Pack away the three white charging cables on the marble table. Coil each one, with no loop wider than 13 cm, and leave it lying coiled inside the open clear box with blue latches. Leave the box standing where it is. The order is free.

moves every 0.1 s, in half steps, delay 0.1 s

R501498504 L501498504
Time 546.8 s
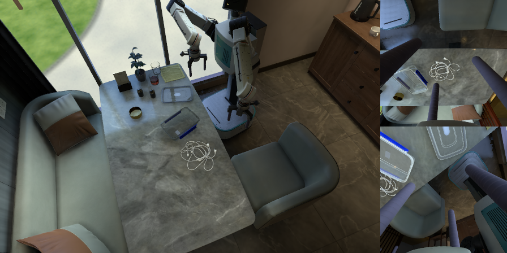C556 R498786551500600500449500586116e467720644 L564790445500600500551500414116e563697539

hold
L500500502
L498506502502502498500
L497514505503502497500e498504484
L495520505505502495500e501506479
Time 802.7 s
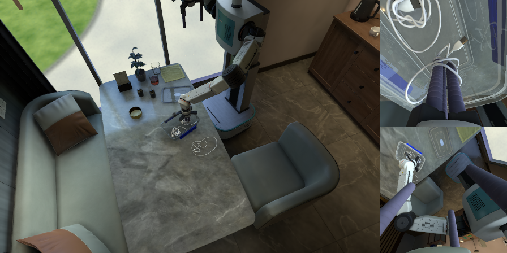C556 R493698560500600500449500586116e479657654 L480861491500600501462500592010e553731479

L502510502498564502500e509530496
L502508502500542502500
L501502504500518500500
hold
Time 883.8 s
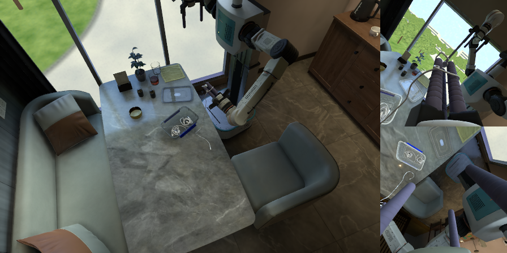C556 R493698560500600500449500586116e479657655 L511732465436479574555420524012e610692478

hold
hold
hold
L499498504498498509500
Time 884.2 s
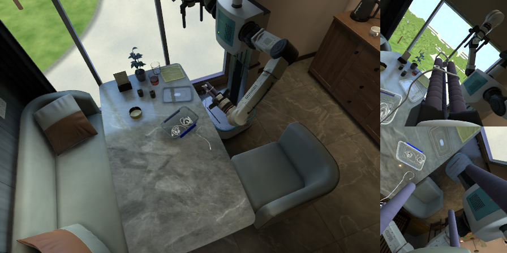C556 R493698560500600500449500586116e479657655 L511732465436479574555420524012e610692478

L495500505492498520500
L491500504482494539500
L488500503471488554500e482532484
L490500502461482562500e479522488
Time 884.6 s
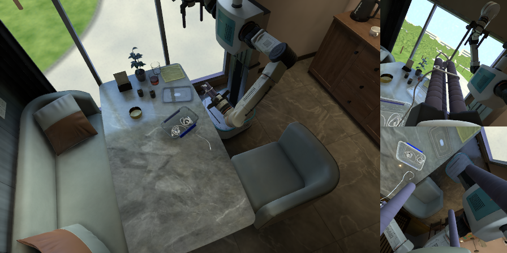C556 R493698560500600500449500586116e479657655 L509732465439472575570437533012e609697476

L493500504455480564500e480514492
L495496503453478562500e482510494
L495496503451476562500
L495496503449476565500
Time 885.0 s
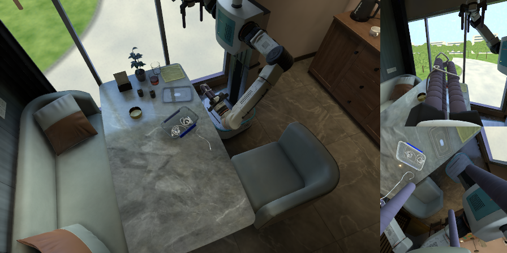C556 R492698560500600500449500586116e479657655 L507733465442470575581491558012e606699475

L496496501449476565500e483502498
L496496501451476562500
L497494503451476562500
L498492502451476564500e487500499
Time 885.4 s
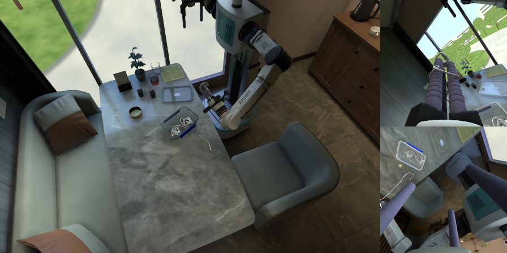C556 R493698560500600500449500586116e479657655 L506732464443470576559550563012e604699474

L500492502451478564500e484498500
L500492502449480565500e483502498
L502488502446482568500e487502499
L506488501442484571500e487502499
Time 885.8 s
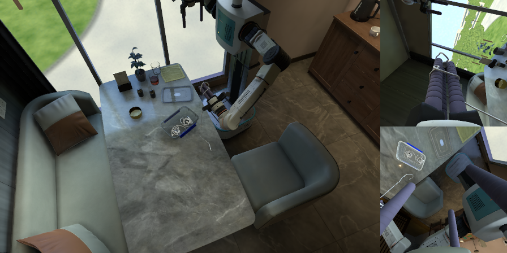C556 R493698560500600500449500586116e479657655 L506731464445472579513590541012e602699474

L510488498443484573500e487504497
L510486500442488577500e487508497
L512484499442490581500e485510495
L512486499445492584500e485512495
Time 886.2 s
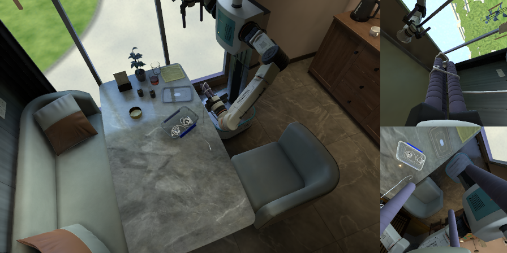C556 R493698560500600500449500586116e479657655 L508729463451478584456590498012e600699474

L512488499448492586500e484514493
L514490499450494587500e487516495
L513490501452494587500e487516495
L511494504457492584500e489510496
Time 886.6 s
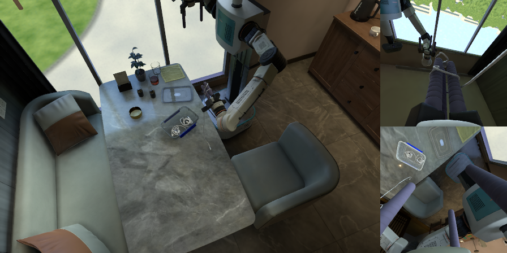C556 R492698560500600500449500586116e479657655 L510727461459483590413537467012e598700474

L510496506463490580500e487504497
L506498507464490578500e484496502
L504500507466490575500e482496502
L504502507467490573500
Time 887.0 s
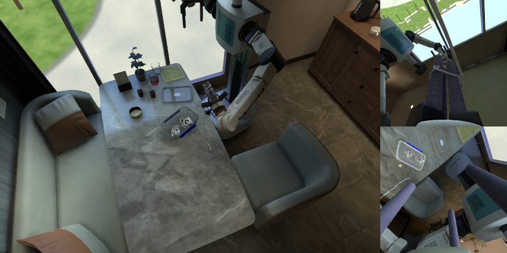C556 R493698560500600500449500586116e479657655 L512727461462485591414471459012e596700474

L504502507467488573500
L503502505467488573500
L501502506467490573500e482496502
L501504506466490575500
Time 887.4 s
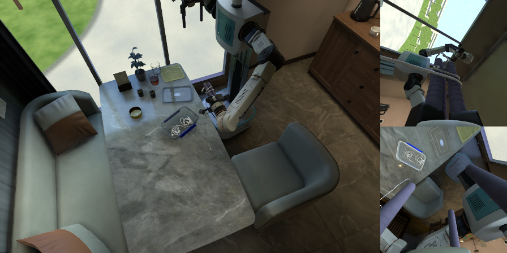C556 R493698560500600500449500586116e479657655 L512728462462487592448421467012e595698474

L499502506466490575500
L499502506467490571500
L499500506473492562500
L501500506481496543500
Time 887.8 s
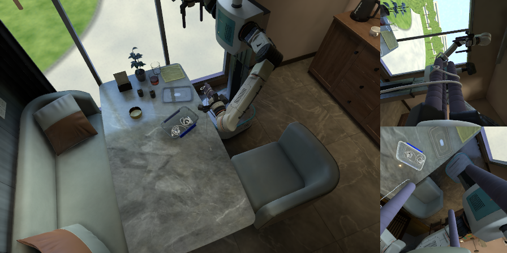C556 R492698560500600500449500586116e479657655 L512729462462489592501401488012e592696475

L501500504489498523500
L501498504496498509500
hold
hold
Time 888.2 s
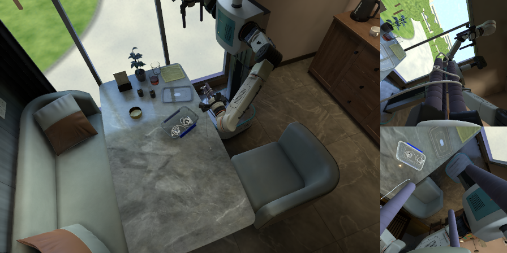C556 R493698560500600500449500586116e479657655 L512729462462489592517402495012e591696476

hold
hold
hold
hold
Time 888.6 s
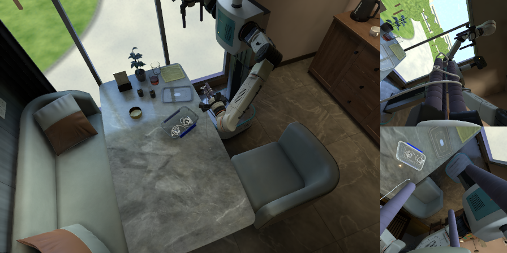C556 R493698560500600500449500586116e479657655 L512729462462489592517402495012e591696476

hold
hold
hold
hold
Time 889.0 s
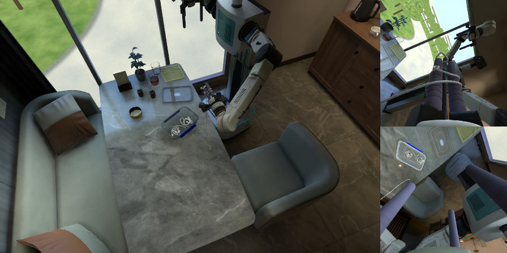C556 R493698560500600500449500586116e479657655 L512729462462489592517402495012e591696476

hold
hold
hold
hold
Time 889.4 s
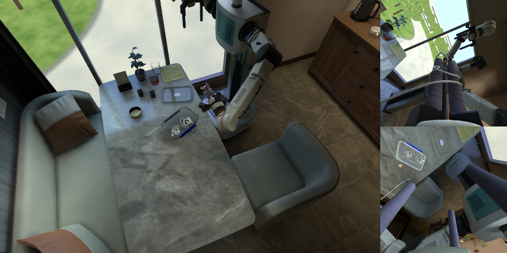C556 R493698560500600500449500586116e479657655 L512729462462489592517402495012e591696476

hold
hold
Le503514493
Le510520491
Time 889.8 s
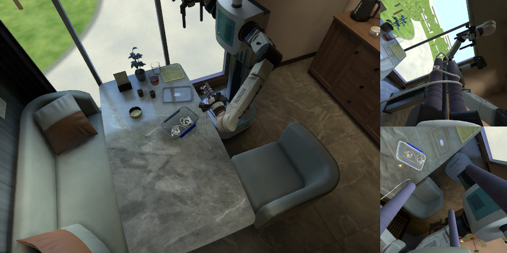C556 R493698560500600500449500586116e479657655 L512729462462489592517402495012e591696476

Le516524490
Le518526490
Le516526490
Le514526491
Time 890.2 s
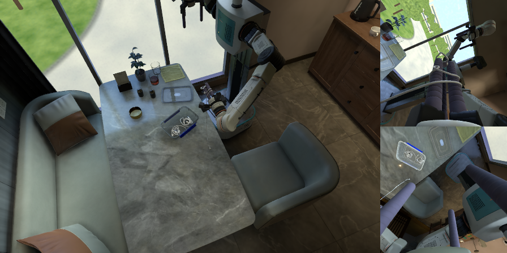C556 R493698560500600500449500586116e479657655 L512729462462489592517402495012e595699474

Le514528491
Le514530491
Le512530491
Le510528491
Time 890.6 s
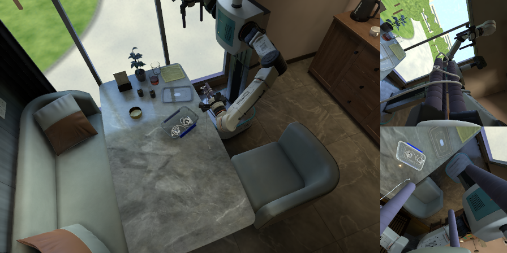C556 R493698560500600500449500586116e479657655 L512729462462489592517402495012e600704472

Le508528492
Le506528492
Le509530494
Le507528494
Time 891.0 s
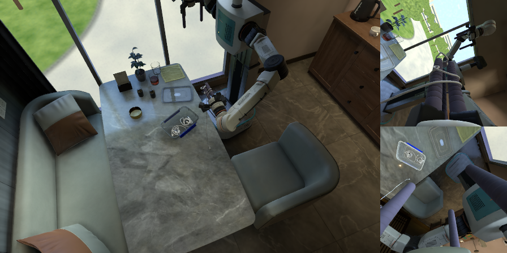C556 R493698560500600500449500586116e479657655 L512729462462489592517402495012e603710471

Le503524495
Le503526495
Le501524496
Le501526496
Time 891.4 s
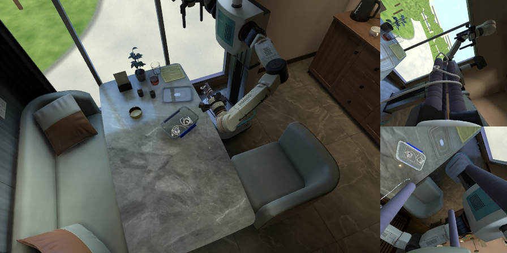C556 R493698560500600500449500586116e479657655 L512729462462489592517402495012e606716470

Le499524496
Le499524496
Le497520497
Le495516497
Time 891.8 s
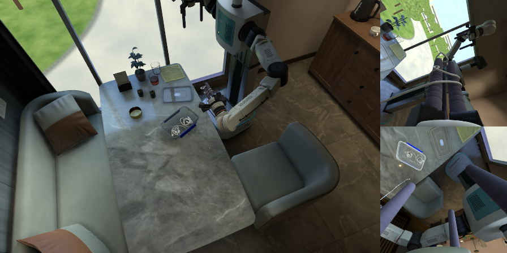C556 R493698560500600500449500586116e479657655 L512729462462489592517402495012e608721470

hold
hold
hold
hold
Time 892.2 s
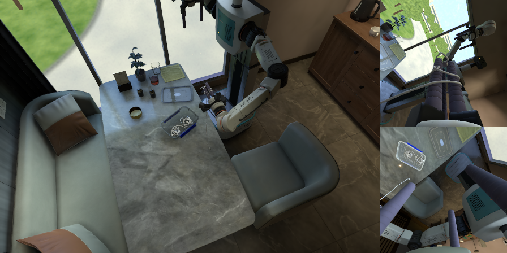C556 R493698560500600500449500586116e479657655 L512729462462489592517402495012e608723470

hold
hold
hold
L501498504491496496500
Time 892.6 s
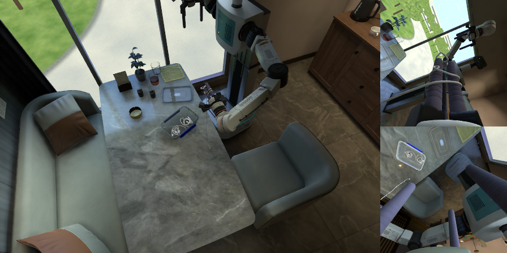C556 R493698560500600500449500586116e479657655 L512729462462489592517402495012e608723470

L500498502483490489500
L502498500476482485500
L502498500473478481500
L502498498471476480500
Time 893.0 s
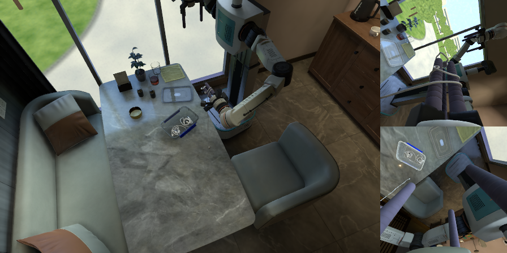C556 R492698560500600500449500586116e479657655 L512730461453505588508401509012e614721471

L501500496471472480500
L501502496473468480500
L501502496475466481500
L501500494475466481500
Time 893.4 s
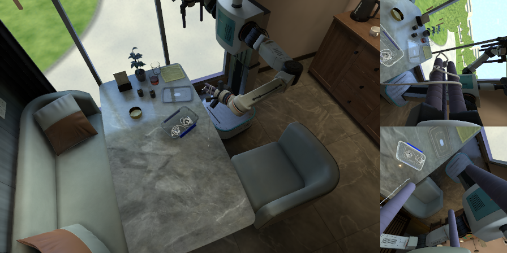C556 R493698560500600500449500586116e479657655 L512730460438530573488405529012e626723474

L503498493475466481500
L503500493479462478500
L502500491481458478500
L502498489483456477500
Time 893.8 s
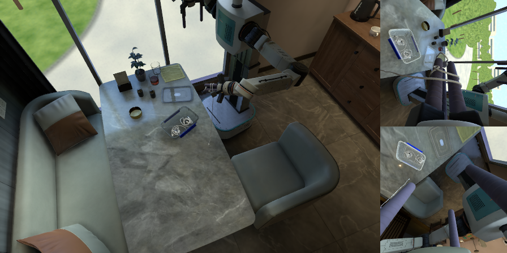C556 R493698560500600500449500586116e479657655 L512730457427550547464414537012e636729478

L504498489484454477500
L504498489487450478500
L504498489489446480500
L504494489492446481500
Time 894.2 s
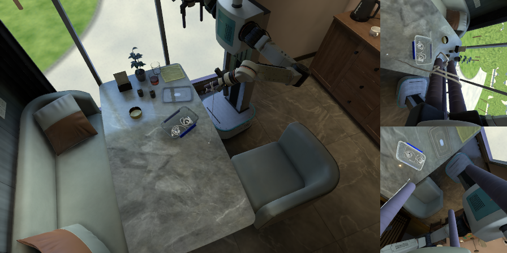C556 R493698560500600500449500586116e479657655 L512730454426566514439426528012e640732480

L504494489495446485500
L504496491497444488500
L504496491498444490500
L506496490500444490500
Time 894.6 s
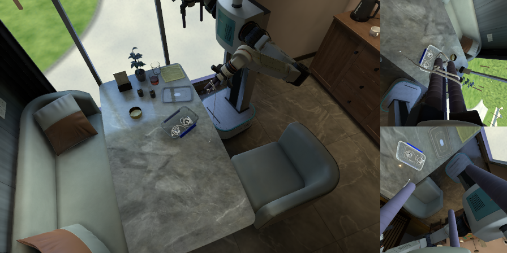C556 R493698560500600500449500586116e479657655 L513730452435573482425434501012e639731480

L505500493502446491500
L503502495500446492500
L502502498500446492500
L502500500501446494500
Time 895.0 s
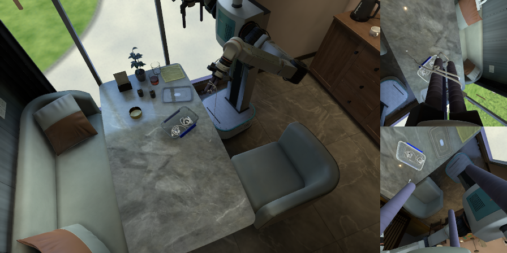C556 R493698560500600500449500586116e479657655 L514730449452577458427439470012e634724477

L500504502501444496500
L499510506501444496500e445432494
L498512509501444496500e446412504
L498510509500442498500e441402513
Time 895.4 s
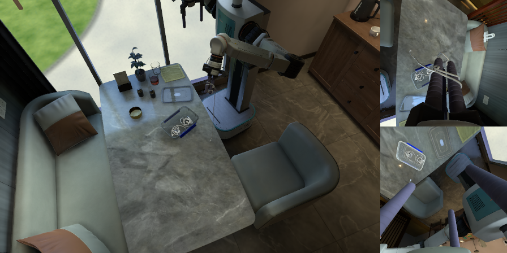C556 R493698560500600500449500586116e479657655 L513732449477579443444442442012e624711475

L498514511500440498500
L497518515500440498500
L496520517502440498500
L498518517502438498500
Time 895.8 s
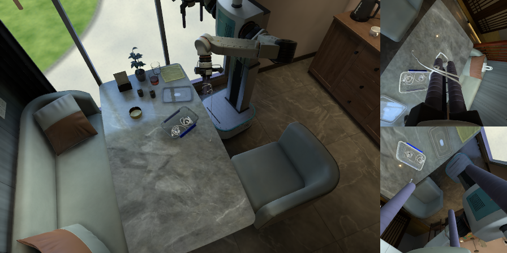C556 R493698560500600500449500586116e479657655 L513736451506579439474442423012e609690479

L498518517502438498500e404432538
L498518517502438498500e405448540
L500520518502434498500e402456545
L502520520502428500500e400464547
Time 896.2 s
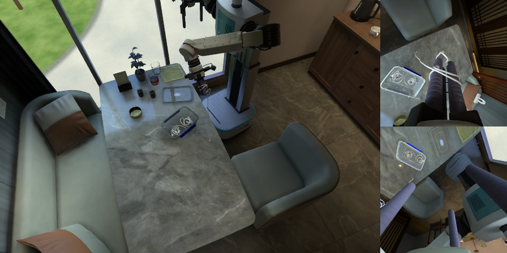C556 R492698560500600500449500586116e479657654 L512741454535579450512443419012e589674488

L502522520504424499500e400476545
L507520521504422499500e408490539
L511518522504422499500e423502532
L515516521504420499500e435510523
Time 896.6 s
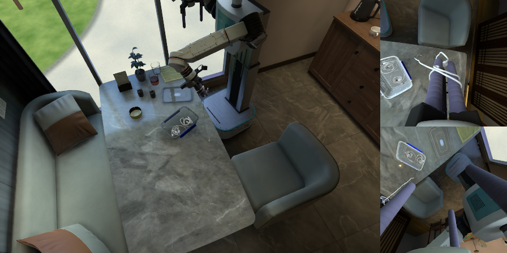C556 R492698560500600500449500586116e479657654 L513746458558579480555444438012e569668498

L519516520504420501500e450514513
L521516520504418501500e466516504
L521514520505416503500e482516494
L517512521505412503500e499514486
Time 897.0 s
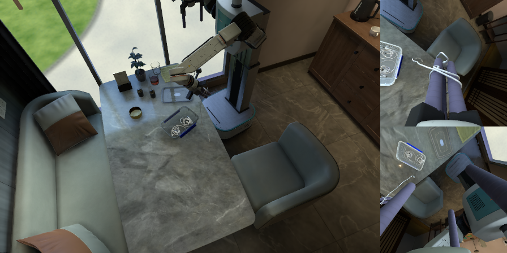C556 R493698560500600500449500586116e479657654 L517750461558579520581445481012e559670502

L513504522507408503500e516512478
L509494521511406502500e531508474
L502482516516406500500e546508469
L494468512527408500500e558512464
